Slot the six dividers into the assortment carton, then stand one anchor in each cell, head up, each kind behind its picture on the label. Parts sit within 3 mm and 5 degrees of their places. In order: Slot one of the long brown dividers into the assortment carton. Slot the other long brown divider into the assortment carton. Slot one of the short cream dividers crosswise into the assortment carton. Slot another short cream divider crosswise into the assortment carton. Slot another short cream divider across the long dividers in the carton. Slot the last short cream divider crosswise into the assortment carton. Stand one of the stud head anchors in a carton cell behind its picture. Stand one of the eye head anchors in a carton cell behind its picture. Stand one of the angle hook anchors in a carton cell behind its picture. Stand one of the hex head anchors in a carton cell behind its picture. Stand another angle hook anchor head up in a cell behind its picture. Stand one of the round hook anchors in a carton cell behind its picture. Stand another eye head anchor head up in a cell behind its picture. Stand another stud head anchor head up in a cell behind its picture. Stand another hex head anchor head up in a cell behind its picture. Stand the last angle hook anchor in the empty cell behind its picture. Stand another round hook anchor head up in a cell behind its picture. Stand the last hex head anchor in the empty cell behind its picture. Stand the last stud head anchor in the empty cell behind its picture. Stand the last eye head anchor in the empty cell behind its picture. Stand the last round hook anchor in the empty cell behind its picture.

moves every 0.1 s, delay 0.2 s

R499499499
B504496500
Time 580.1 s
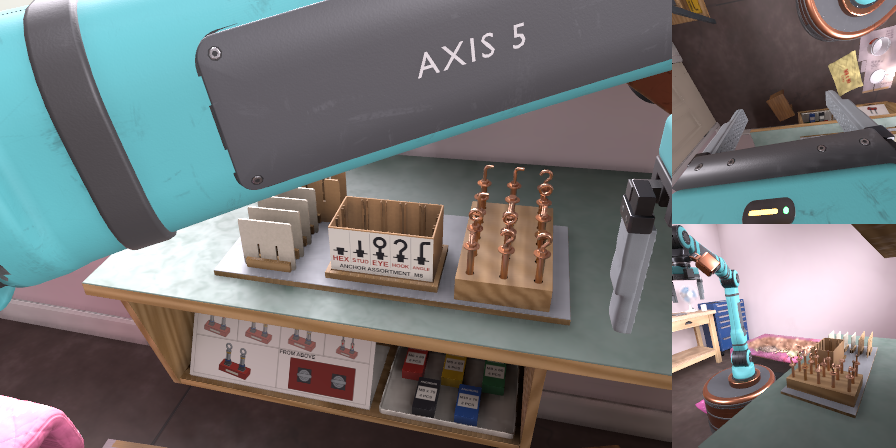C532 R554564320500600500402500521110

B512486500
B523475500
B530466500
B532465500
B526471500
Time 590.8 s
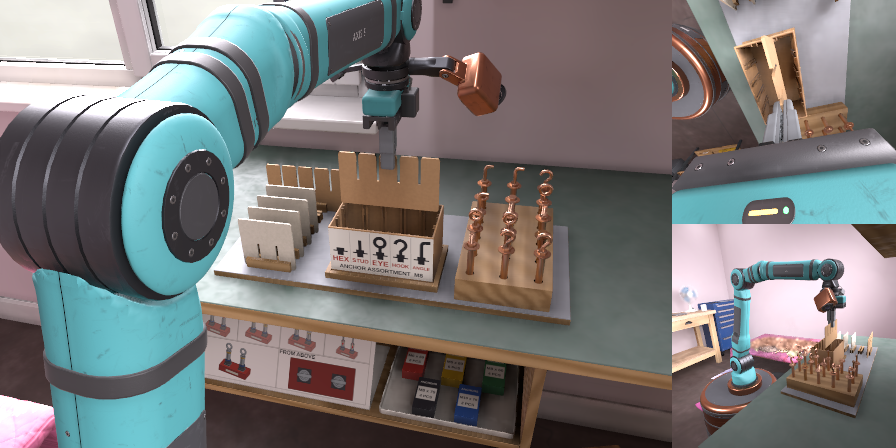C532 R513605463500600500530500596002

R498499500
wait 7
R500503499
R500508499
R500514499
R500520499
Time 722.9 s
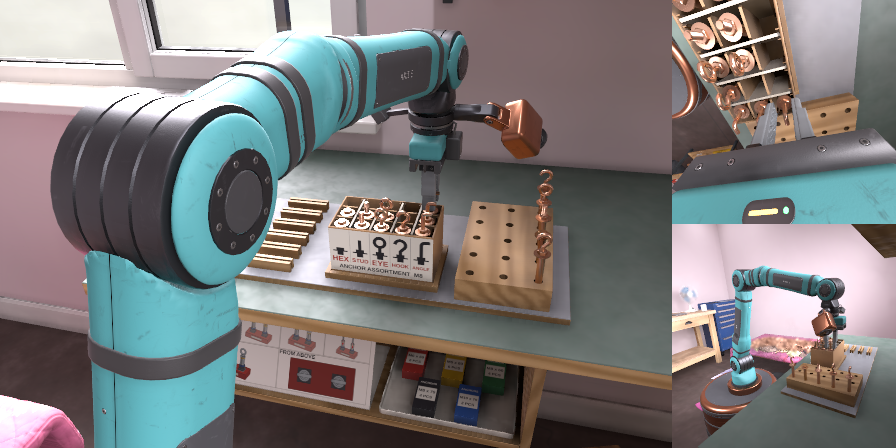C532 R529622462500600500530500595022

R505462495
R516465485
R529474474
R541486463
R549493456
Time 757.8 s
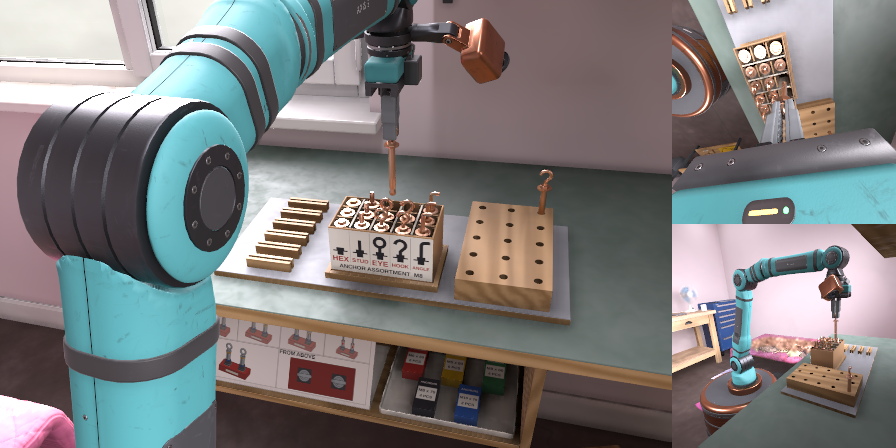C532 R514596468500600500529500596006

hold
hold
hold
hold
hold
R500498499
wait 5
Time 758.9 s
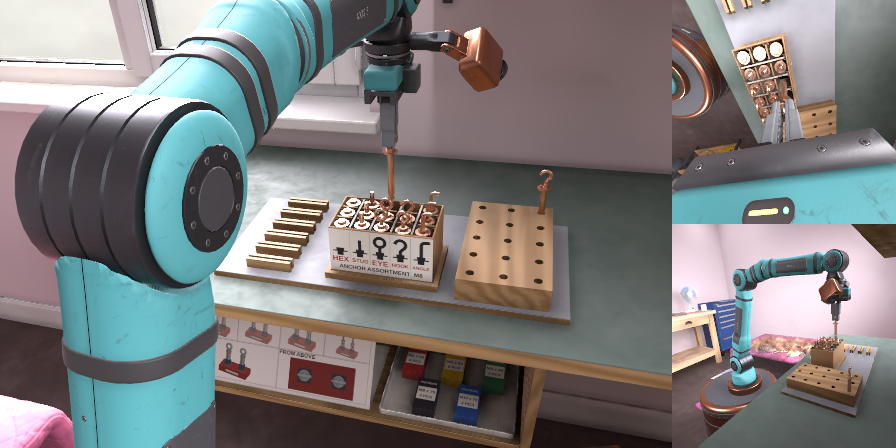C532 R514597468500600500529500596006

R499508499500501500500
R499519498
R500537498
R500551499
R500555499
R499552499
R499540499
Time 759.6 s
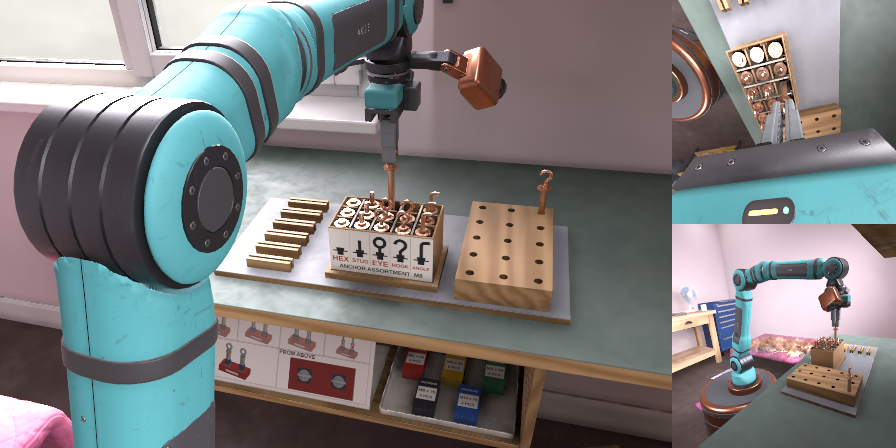C532 R514608467500600500530500595006

R499528499
R499515499
hold
hold
hold
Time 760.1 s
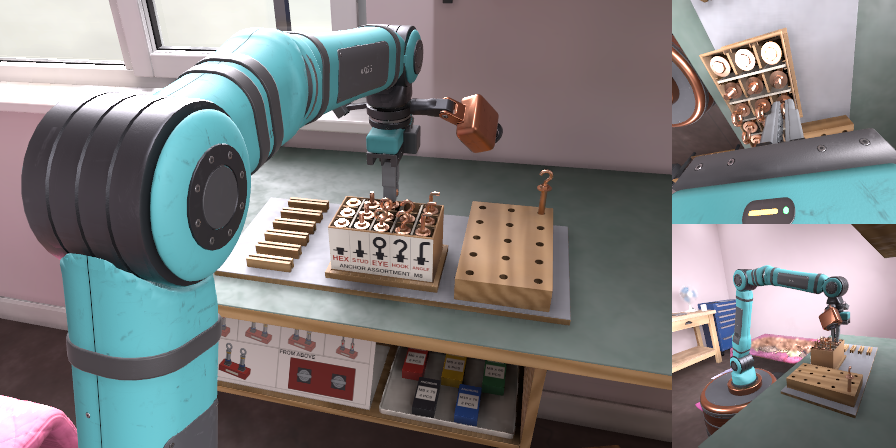C532 R514622467500600500530500595006

R499500499500500500516
hold
hold
hold
R500497499
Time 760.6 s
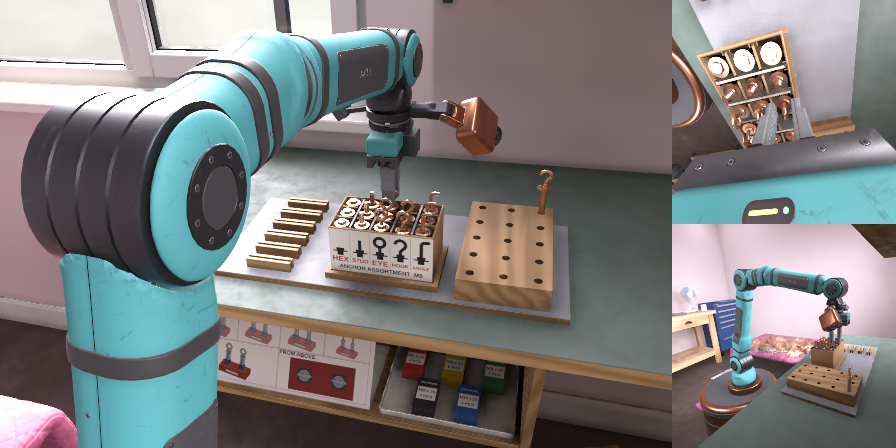C532 R514623467500600500530500595022

R500491499
R501483499
R504470500
R510462501
R527465505
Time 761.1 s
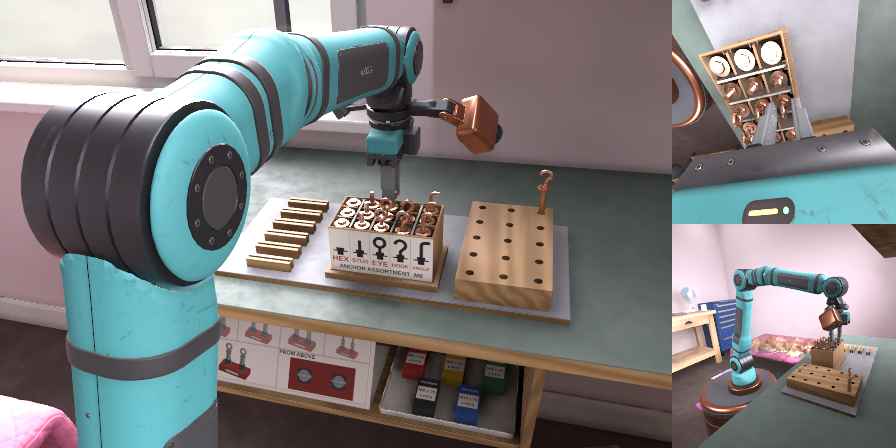C532 R514620467500600500530500595022

R545476508
R562488510
R571495512
R575498512
R577498513
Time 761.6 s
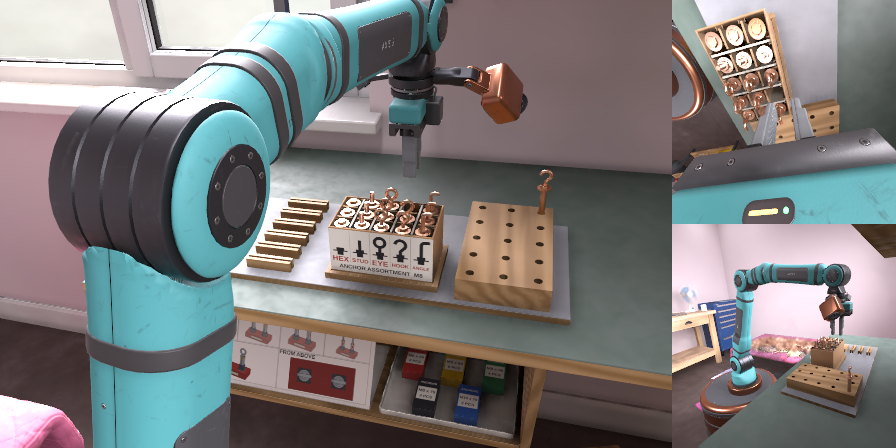C532 R528610470500600500530500595022

R577499513
R577499513
R575499513
R572499512
R563503510
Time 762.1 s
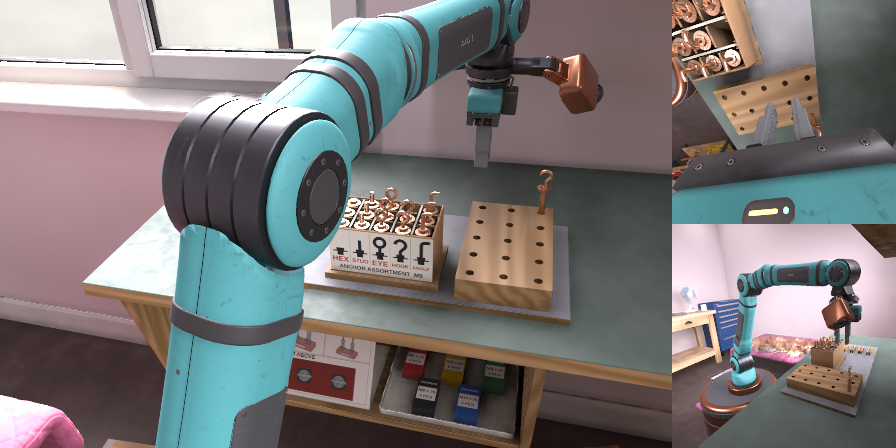C532 R557610474499600500530500595022

R551507508
R534510505
R519511503
R508508501
hold
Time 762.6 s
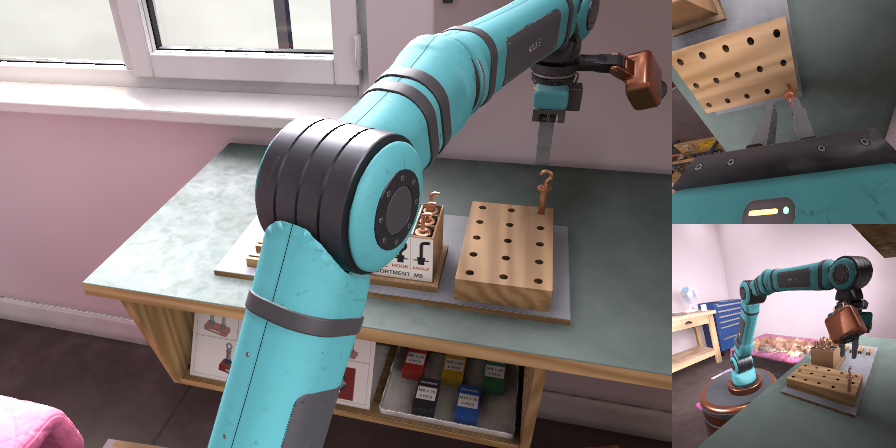C532 R579613477499600500530500595022

hold
R499499499
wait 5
R498498499
hold
hold
R498504501
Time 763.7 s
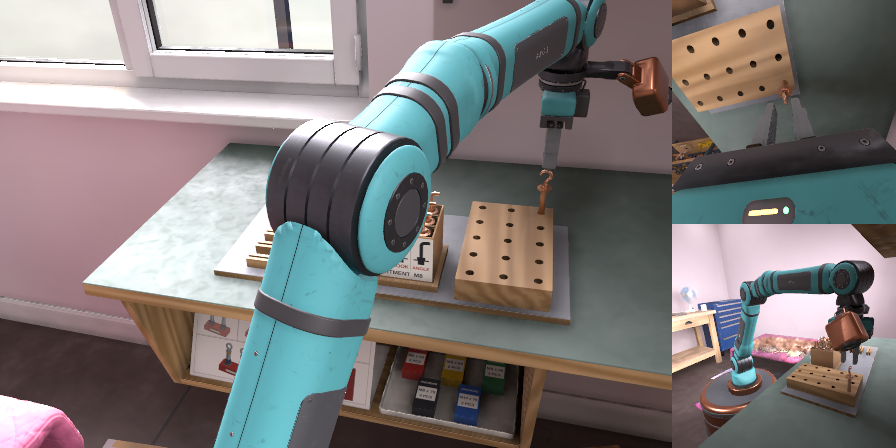C532 R580614477500600500530500595022

R498510502
R498517502
R499522501
R499520500
R499515499
R499508499
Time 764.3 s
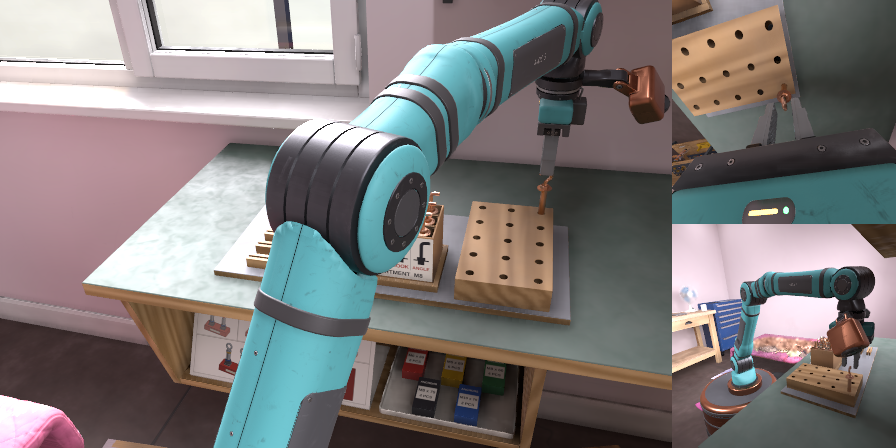C532 R580620478500600500530500595022

hold
hold
R499499499500500500478
hold
hold
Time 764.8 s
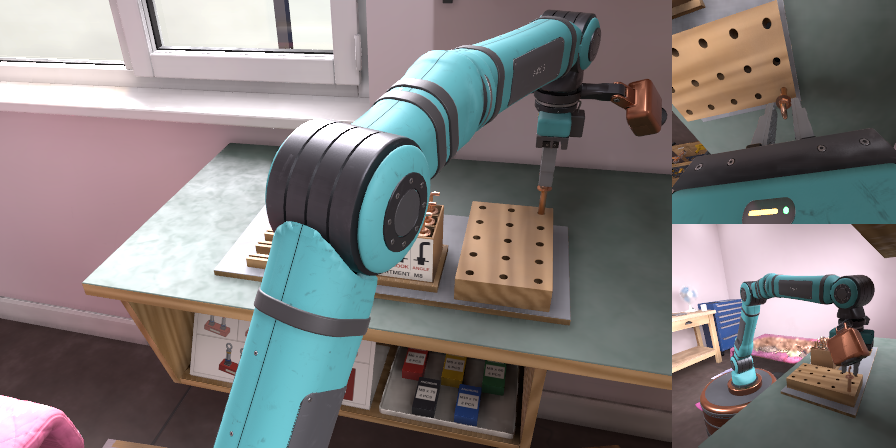C532 R580623478500600500530500595019

hold
R499497499
R499491499
R499482499
R498465499
R496449497
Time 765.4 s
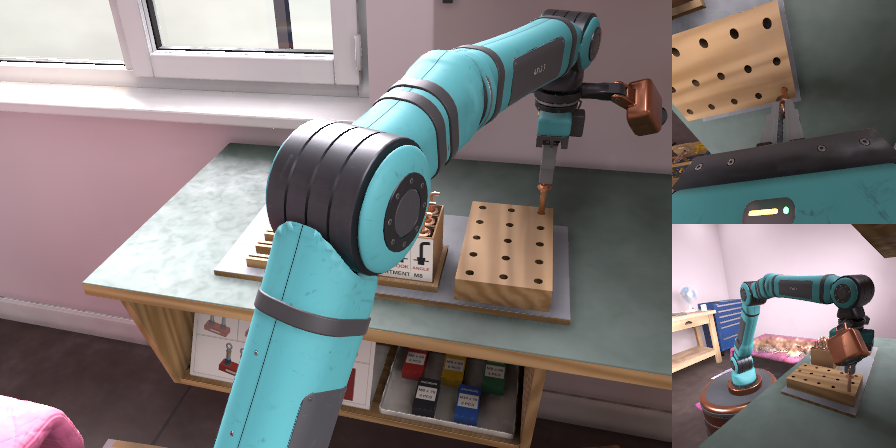C532 R580622478500600500530500595006

R491436493
R485429487
R475430483
R464435481
R450449481
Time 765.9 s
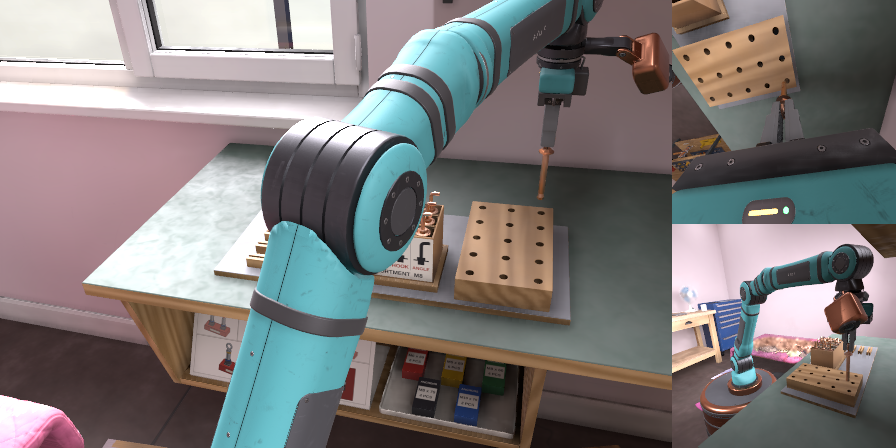C532 R576600475500600500530500595006

R438464482
R430479484
R426489485
R423495486
R423498486
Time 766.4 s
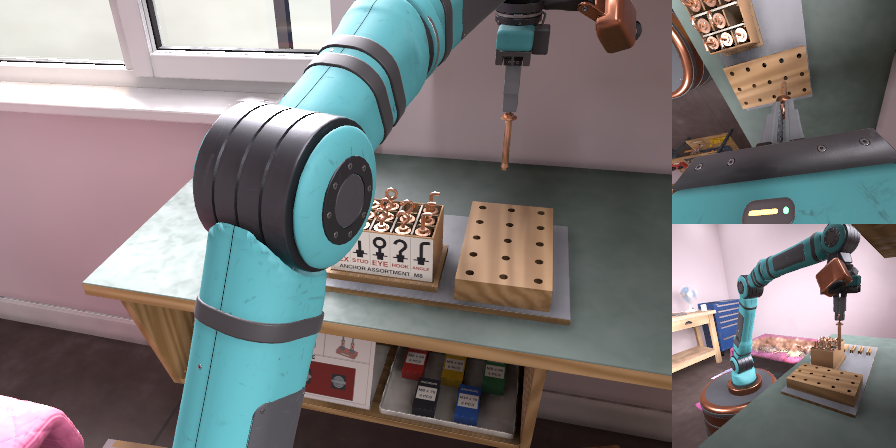C532 R554586470500600500530500595006

R424502486
R430508487
R444519489
R461527492
R478528495
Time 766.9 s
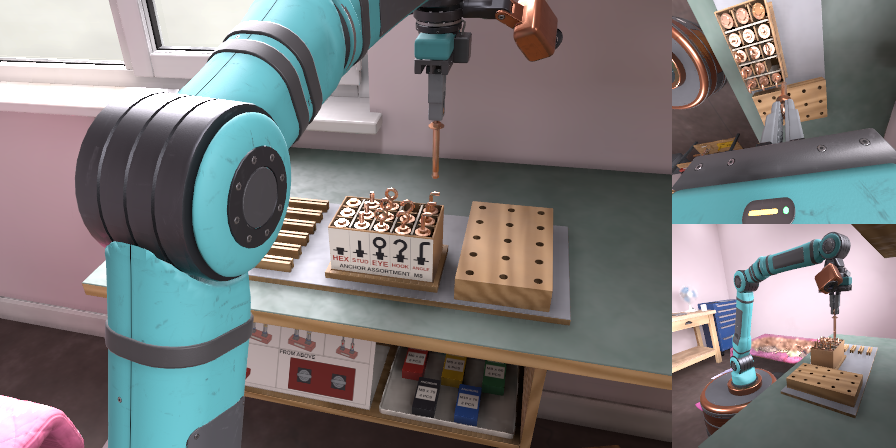C532 R527588466500600500530500595006

R489523498
R496513498
hold
hold
hold
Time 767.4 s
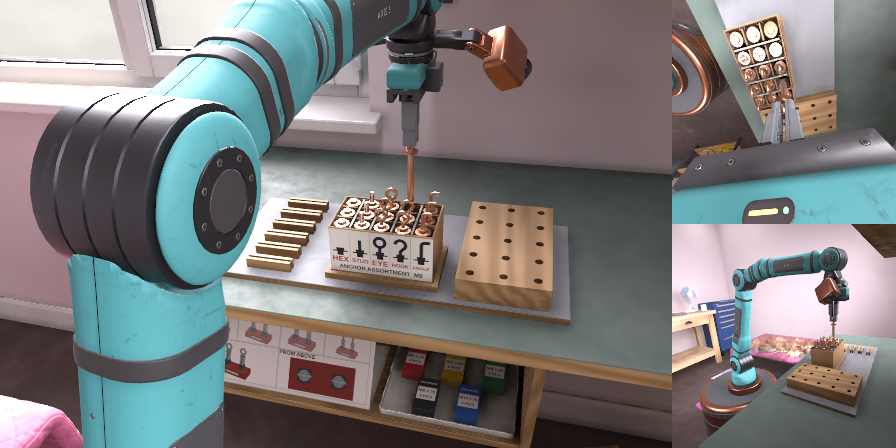C532 R522597465500600500530500595006

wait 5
R499505499
R499512498
R499526498
R500537499
R500546499
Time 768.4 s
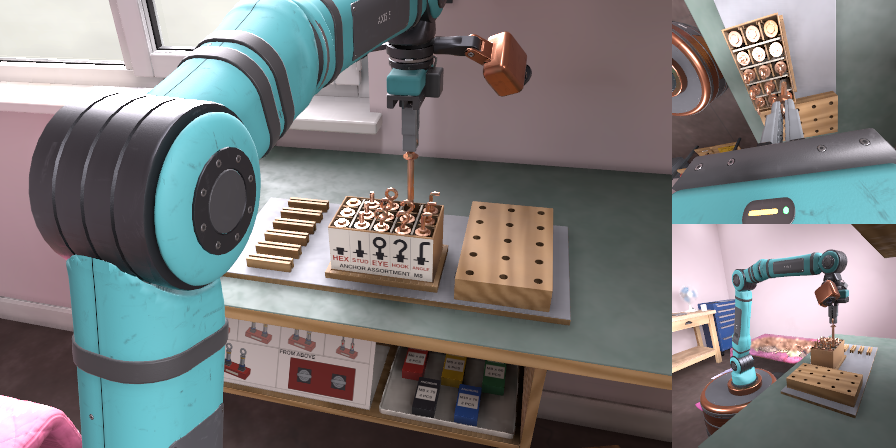C532 R522600465500600500530500595006

R500548499
R499544499
R499536499
R499526499
R499517499
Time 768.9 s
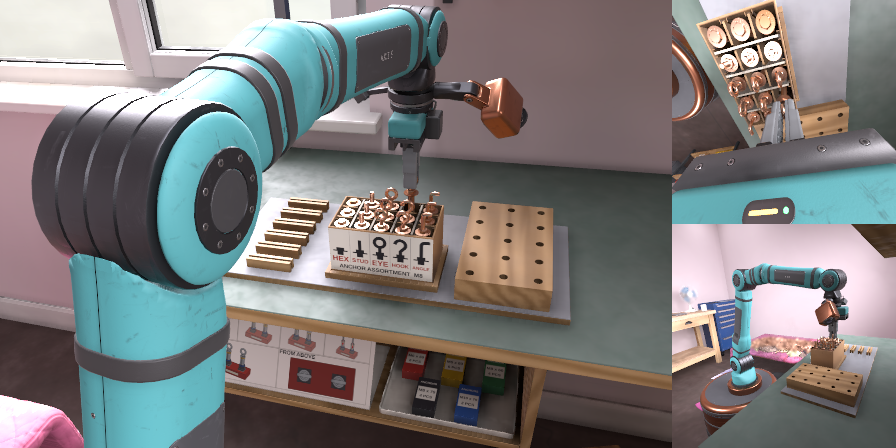C532 R522618465500600500530500595006

R499509499
hold
hold
hold
hold
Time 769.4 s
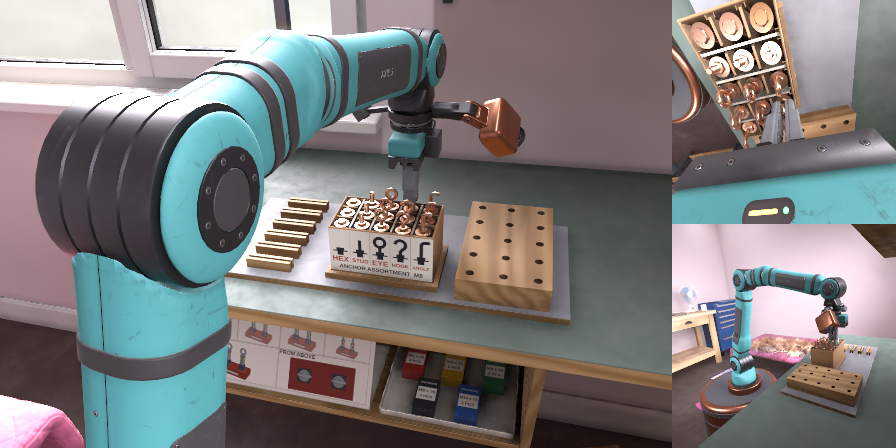C532 R522622465500600500530500595006

R499500499500500500517
hold
hold
hold
R500497499
R500491499
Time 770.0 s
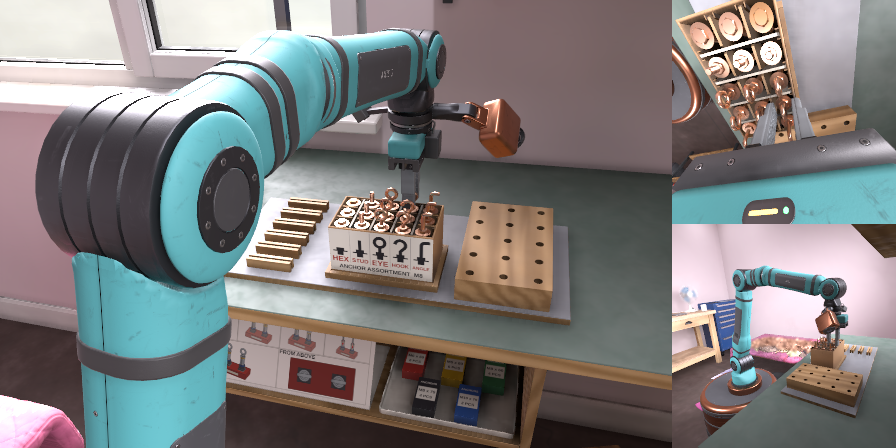C532 R522623465500600500530500595023

R500482499
R499466498
R498451496
R497439488
R495435478500500500540
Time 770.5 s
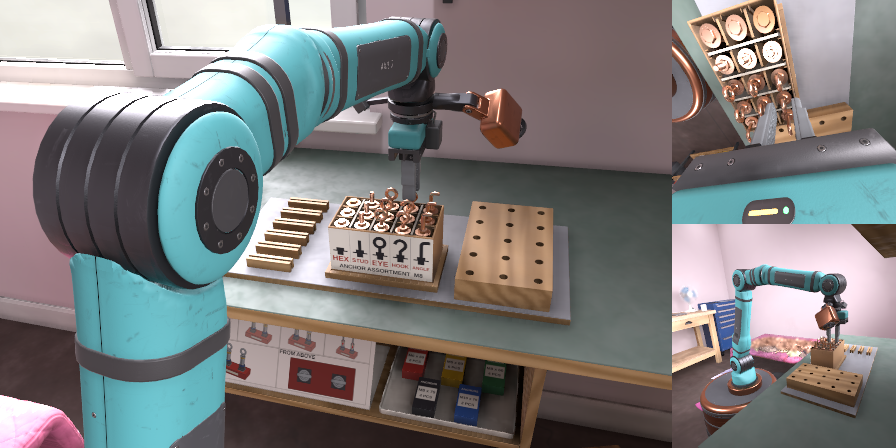C532 R522615465500600500530500595023

R493439463500500500540
R490446450500500500540
R488456441500500500540
R487464438500500500539
R488471443
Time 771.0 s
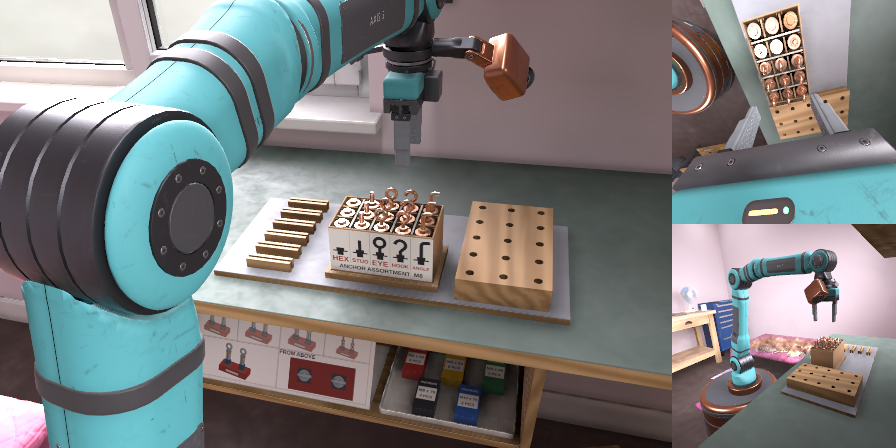C532 R519593451500600501530499595091

R490476451
R493482463
R495488474
R497493485
hold
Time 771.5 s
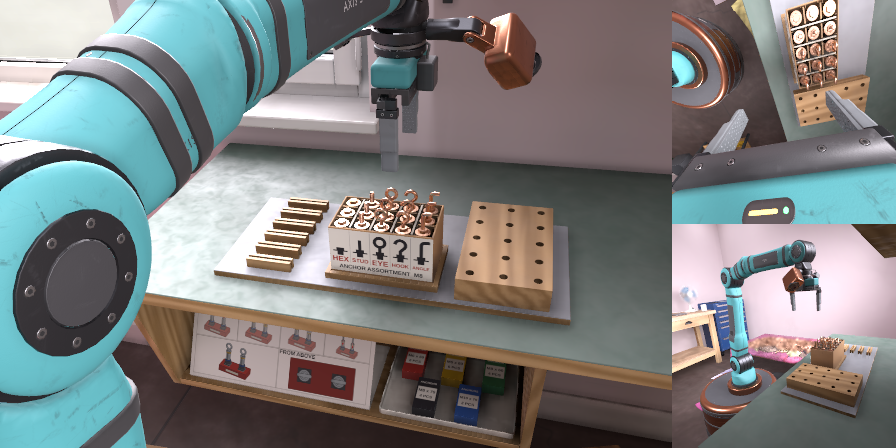C532 R515585434500600501530499595110

hold
hold
hold
hold
hold
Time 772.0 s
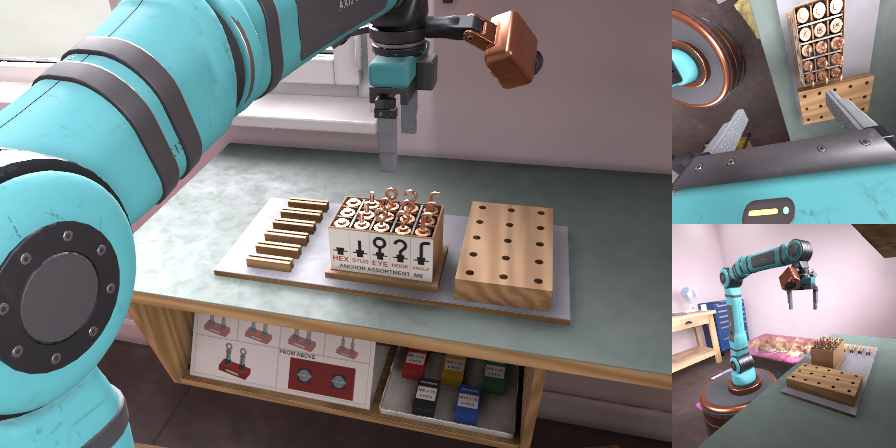C532 R514584432500600500530500595110

hold
hold
hold
hold
hold
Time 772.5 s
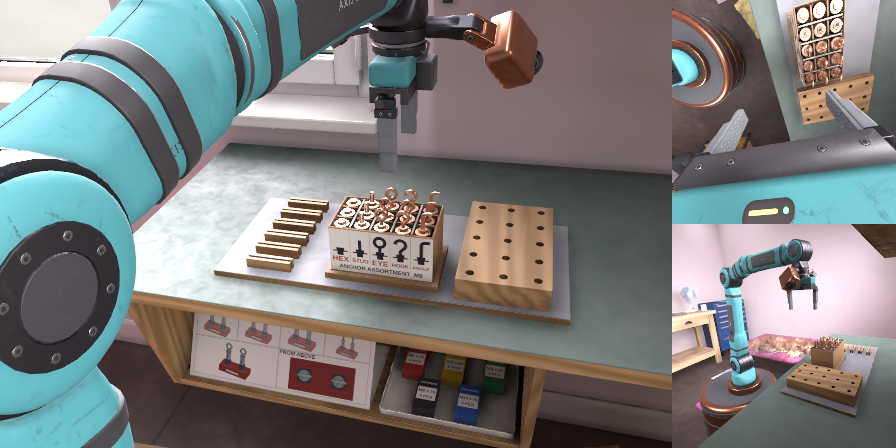C532 R514584432500600500530500595110

done
